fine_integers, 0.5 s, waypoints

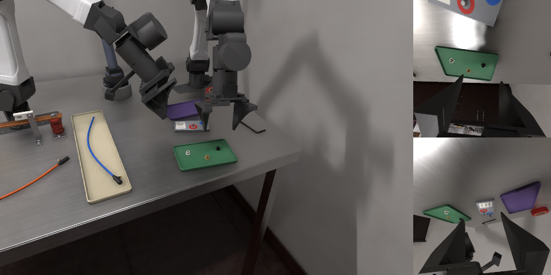R 289 38 71, 28 54 -80, -90 43 -3, 75. L 443 125 70, 30 -14 -94, 37 93 -2, 75. Camera 882 -234 425, -66 49 -57, 56 83 5
28921,3786,7101,-13726,21437,4315,7500,44282,12505,7025,5233,27620,-1156,7500

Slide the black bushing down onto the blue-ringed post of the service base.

29031,3927,7192,-13727,21339,4338,7500,44324,12320,6729,5808,27548,-1037,7500
